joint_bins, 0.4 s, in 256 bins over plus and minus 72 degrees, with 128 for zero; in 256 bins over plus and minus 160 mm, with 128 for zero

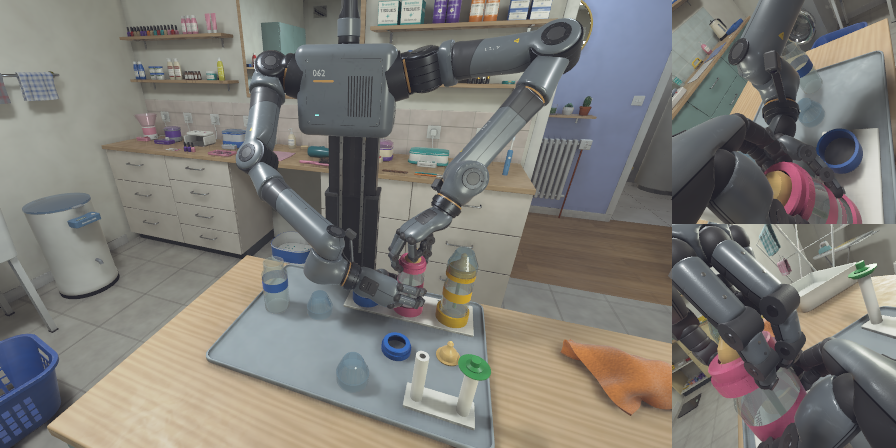R joints 42 7 -64 57 120 -38 -17, 425 225 79, -64 64 -44, 71 70 -1, 54, tips 17 12 124, 27 82 124, 6 83 124, -14 42 57. L joints 78 89 -126 127 38 -5 28, 422 222 150, 0 1 -100, -53 85 1, 53, tips 17 -10 124, 26 -79 124, 6 -81 124, -13 -41 58. Torso joints 833. Camera 1074 185 550, -88 -19 -44, -21 98 0

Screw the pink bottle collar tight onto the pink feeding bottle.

128 128 128 128 128 128 128 105 128 128 128 128 128 128 128 128 128 128 128 128 130 128 126 128 130 129 126 102 128 128 128 128 128 128 128 128 128 128 128 128 128
